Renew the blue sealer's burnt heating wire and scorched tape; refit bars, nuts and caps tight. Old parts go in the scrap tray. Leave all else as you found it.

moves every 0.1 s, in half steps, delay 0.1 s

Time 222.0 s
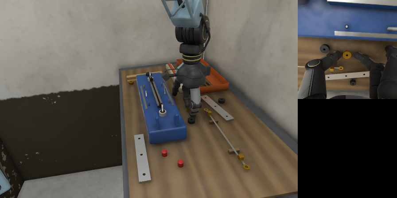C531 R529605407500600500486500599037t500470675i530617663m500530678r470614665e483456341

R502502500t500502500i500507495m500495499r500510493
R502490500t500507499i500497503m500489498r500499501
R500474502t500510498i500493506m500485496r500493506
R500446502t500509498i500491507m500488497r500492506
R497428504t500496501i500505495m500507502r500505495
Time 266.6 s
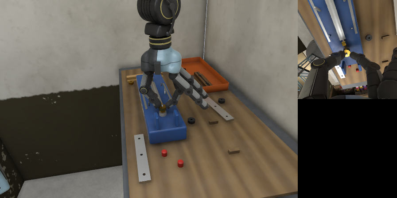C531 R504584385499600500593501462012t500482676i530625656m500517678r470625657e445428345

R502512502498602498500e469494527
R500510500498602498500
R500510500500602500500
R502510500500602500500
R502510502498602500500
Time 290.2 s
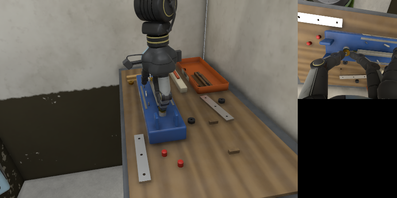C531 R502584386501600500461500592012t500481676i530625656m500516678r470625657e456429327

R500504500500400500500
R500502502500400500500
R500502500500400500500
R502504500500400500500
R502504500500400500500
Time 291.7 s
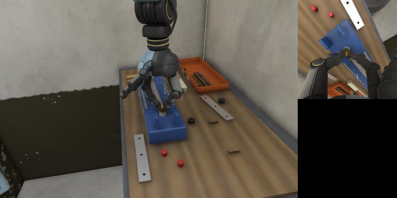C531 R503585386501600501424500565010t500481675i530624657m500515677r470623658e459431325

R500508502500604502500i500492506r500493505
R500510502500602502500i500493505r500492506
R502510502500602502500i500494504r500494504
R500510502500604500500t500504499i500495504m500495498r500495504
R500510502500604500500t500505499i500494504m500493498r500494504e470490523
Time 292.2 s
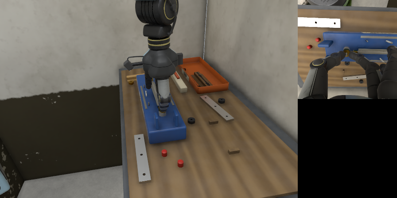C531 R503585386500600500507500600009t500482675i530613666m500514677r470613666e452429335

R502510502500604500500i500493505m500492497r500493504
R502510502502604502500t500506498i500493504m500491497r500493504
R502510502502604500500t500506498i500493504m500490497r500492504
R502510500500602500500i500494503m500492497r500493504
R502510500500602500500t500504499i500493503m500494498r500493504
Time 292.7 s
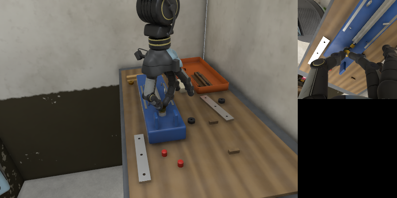C531 R503585386500600500584500554005t500483674i530603672m500512676r470602672e447428343

R502510500500604500500t500502500i500494503m500496499r500494503
R500510498500604500500m500497499
R500510498500604500500t500501500i500499501m500498499r500499500
R500510498500604500500t500500501i500503498m500499500r500504498
R500510500500604500500t500499501i500507496m500500501r500508496
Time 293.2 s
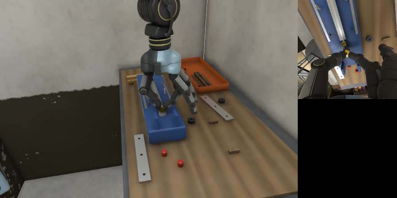C531 R503585386500600500593500464004t500485674i530597675m500512676r470596675e441428352

R500510500498604500500i500509495r500510495
R500512500498604500500i500509495m500501501r500509495
R500512500500604500500t500498501i500509495m500502501r500509495
R500512500500604500500i500508495r500508495
R502512500498604500500i500507495m500502501r500507495e473500526
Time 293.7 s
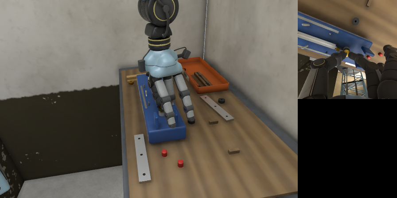C531 R503585385500600501526501404005t500484675i530610668m500512676r470610668e435429361

R502512502498602500500i500506496r500506496
R502512500500602500500i500505496m500502501r500505496
R502512500500604500500
R502512500498604500500i500501499m500500501r500501499
R504512499498598500500t500501500i500498502m500498499r500498502
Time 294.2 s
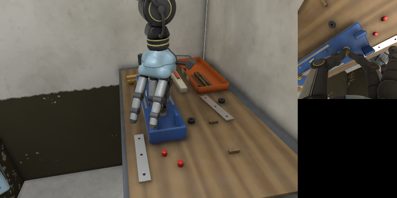C531 R502585386500600501439501421008t500483674i530618662m500514677r470618662e429431370

R505512497498564500500i500496503m500498499r500496503
Rt500499501
Rt500500501
Rt500501500i500497502m500496499r500497502
R502510498i500496503r500496503
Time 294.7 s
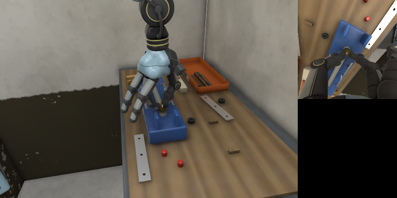C531 R502585386500600501415500448006t500484674i530613666m500514677r470613666e427433373

R502502498t500498501i500501500m500500499r500501500
R504494499500496502500t500491502i500508494m500508501r500508494
R504494501500460500500t500488501i500512490m500514501r500512490
R504498503500422500500t500489501i500510492m500512502r500510492
R504502503500402500500m500507501
R504502503500400500500
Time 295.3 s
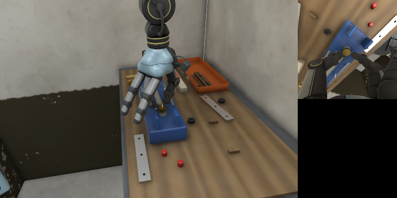C531 R502584386500600500440500420029t500473676i530624657m500525678r470624657e429430368

R504502501500398500500
R502502502500398500500
R504504503500400500500
R502504502500400500500
R502502502500398500500
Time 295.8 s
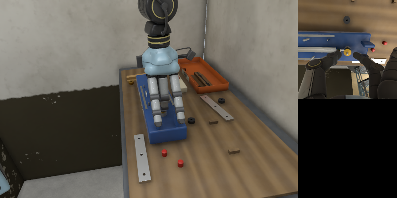C531 R503584386500600500530500404033t500471676i530625657m500527678r470625657e435428359

R502502500500398500500
R502504502500400500500
R502504502500400500500
R502504502500400500500
R502502502500400500500
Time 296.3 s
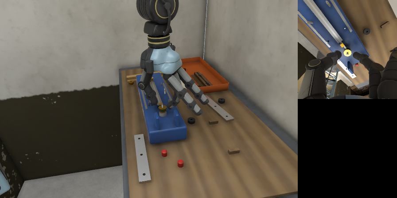C531 R503584386500600500595500468033t500471676i530625657m500527678r470625657e441427350

R502504502498398500500
R502504502498398500500
R500504502500400502500
R500506502500418502500e515496460
R502514502500458500500
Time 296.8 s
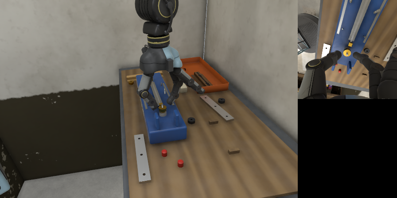C531 R503584386500600500582500557033t500471676i530625657m500527678r470625657e446427342

R502522502500488500500
R500524502
R502518502
hold
hold
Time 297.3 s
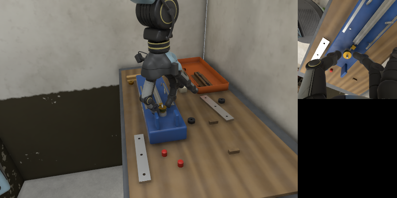C531 R503588386500600500575500566033t500471676i530625657m500527678r470625657e449429343

hold
Rt500502500m500498500
Rt500505500m500495500
Rt500506500m500495500
Rt500505500m500495500
Rt500505500m500495500
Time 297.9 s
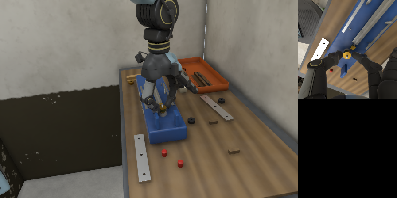C531 R503588386500600500576500565023t500475676i530625657m500522678r470625657e449429343

Rt500501500m500494500
Rt500506498i500499501m500492497r500499501
Rt500512495i500495504m500483492r500496504
R500504502500506500500t500518493i500492507m500474488r500492507
R502504500500538500500i500492506m500475489r500491507
R502502500500576500500t500518493i500492506m500475489r500492507
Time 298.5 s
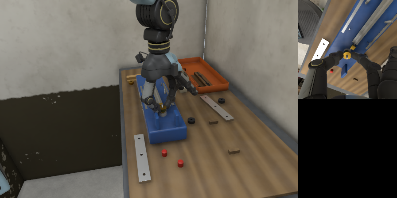C531 R503588386500600500582500557018t500478676i530618663m500519678r470618663e448429344

R502502500500598500500i500492506r500492506
R502502502500604500500i500492505r500492505
R502502500500604500500i500492505r500492505
R500502500500602500500i500493504
R500502500500596500500i500492504r500494504
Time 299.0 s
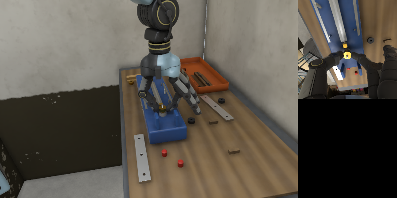C531 R503588386500600500595500468019t500478676i530606671m500520678r470606671e442429353

R502504502500562500500
Rt500517493i500494503r500496502
Rt500516494i500494503r500499500
R498504498
Rt500512496i500498501m500479492r500499500
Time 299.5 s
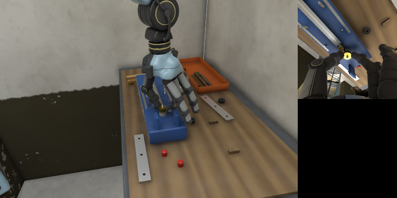C531 R503588386500600500583500444019t500478675i530596676m500520678r470601674e441429355

Rt500504499i500502499m500493498r500499501
Rt500499500m500501500
R498504498500500502500i500503499
Rt500499500
Rm500500499
Rt500497500m500502500
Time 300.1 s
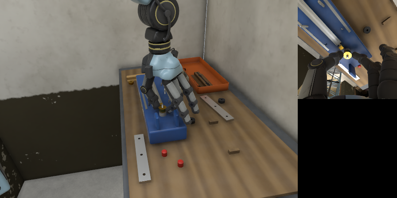C531 R503588386500600500583500444024t500476676i530599675m500523678r470600675e441429355

Rm500502500
Rt500498499
Ri500509494r500509494
R502500502t500499500i500515491r500513492
R502488502i500519487r500514491
R502476502i500515489r500513491
R500470502i500511492r500511491
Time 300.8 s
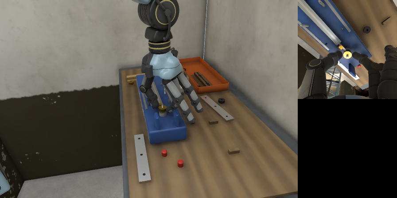C531 R503586386500600500583500444028t500473676i530615664m500525678r470614666e439428354

R502472502i500506495r500508493
R502486502i500504497r500505496
R502498502r500504496
hold
hold
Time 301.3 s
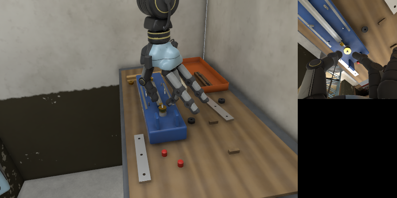C531 R503581386500600500583500444028t500473676i530625657m500525678r470623659e437426352

R496496510498488500500t500498500m500502500
R492490521498474500500m500503500
R485492540500452500500m500502500
R481500552500434500500
R480504560500424500500t500499500
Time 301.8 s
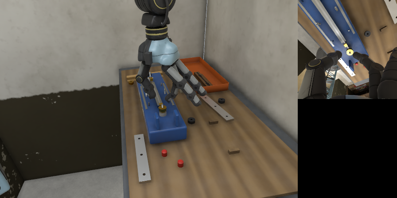C531 R501579391500600500594500467032t500471676i530625657m500527678r470625657e436426352

R478504561500420500500
R478502561500420500500
R478504561500420500500
R478504561500420502500
R478504561500420502500
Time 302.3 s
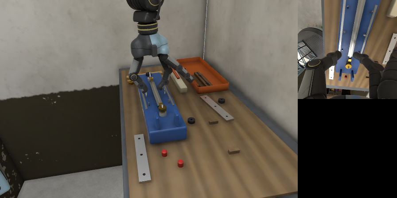C531 R495579407501600499592500540033t500471676i530625657m500527678r470625657e439428354

R478502561502422500500
R478502561502422500500
R478504561500422500500
R480504562500420500500
R478504561500420500500
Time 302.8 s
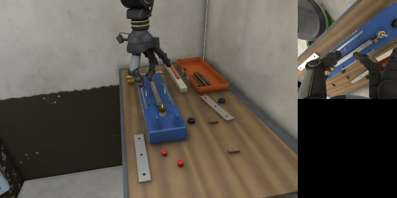C531 R489579423501600500541500591033t500471676i530625657m500527678r470625657e443431357

R478504559500420500500
R478504561500422500500e520510499
R477504563500422500500
R478504561500420502500
R475504563502420502500
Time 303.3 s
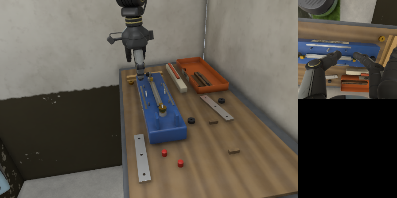C531 R482579439501600500469501595033t500471676i530625657m500527678r470625657e451437360

R478504561502422500500
R478504559500422500500
R478504561500420500500
R478504561502420500500
R478504561502420500500
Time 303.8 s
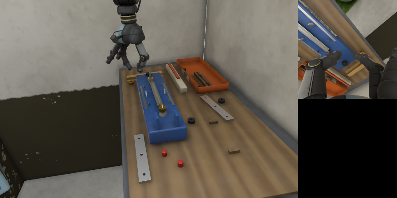C531 R476579455500600500413500549033t500471676i530625657m500527678r470625657e458445365

R478504561500420500500
R477510563500422500500
R480518560500424500500
R484548548502438500500
R488576537502454500500
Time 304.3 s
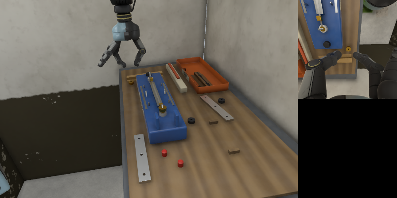C531 R470581470500600500402500479033t500471676i530625657m500527678r470625657e466457373

R492576521500474500500
R496556510
R500532502
hold
hold
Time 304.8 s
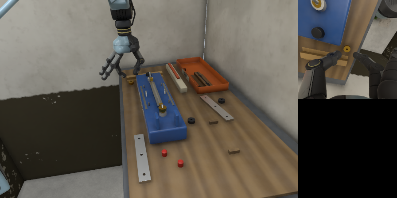C531 R469595474500600500407500464033t500471676i530625657m500527678r470625657e468465378

hold
hold
hold
R504502503
hold
hold
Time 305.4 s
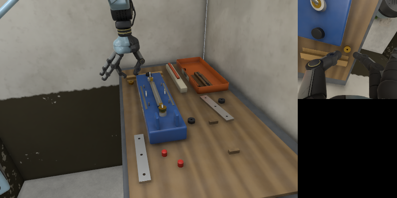C531 R469595474500600500407500464033t500471676i530625657m500527678r470625657e468464378

hold
R500520502
R500536502
R500542502
R500538500
R500532500
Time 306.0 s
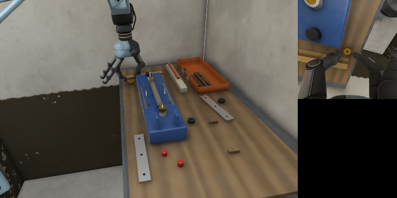C531 R469601474500600500407500464033t500471676i530625657m500527678r470625657e469468381

R502528502
R502518502
hold
hold
Rt500503500m500496500
Rt500504500m500495500
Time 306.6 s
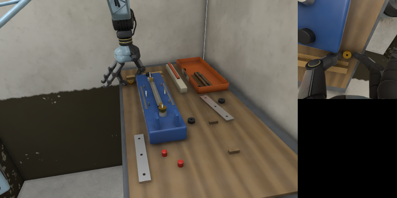C531 R469605474500600500407500464033t500471676i530625657m500527678r470625657e470469382

hold
Rt500505500m500494500
Rt500505500
Rm500494499
Rt500505500m500493499
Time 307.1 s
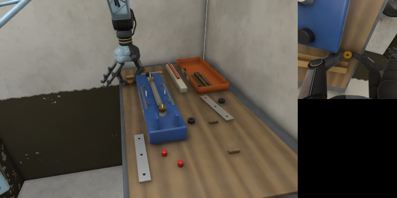C531 R469605474499600500407499464025t500477676i530625657m500525679r470625657e470469381

Rt500505500
Rt500501500m500498499
Rt500503498i500499501m500492497r500498502
Rt500506497i500495504m500486495r500494505
Rt500509497i500491508m500483495r500493506
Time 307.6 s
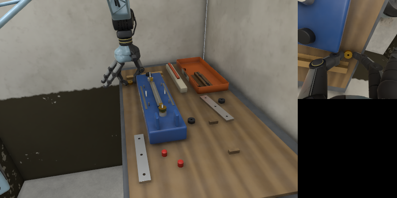C531 R469605474500600500407500464021t500479675i530623659m500523678r470622659e470469382

R502498500m500485495r500492506
R502480500i500492506r500492506
R502448502t500509497i500492506r500492506
R502416502i500492505r500492505
R511400494500496500500i500493505r500492505e488440449
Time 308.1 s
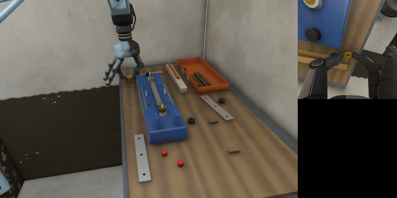C531 R469594474500600500407500464020t500479675i530610669m500522678r470610668e468464378

R528400480500492500500i500494503r500492505
R551424460500486500500i500495503r500492505
R571460441500478500500i500498501r500492504
R582490431500474502500i500496502r500494503
R584502431498476502500r500495502
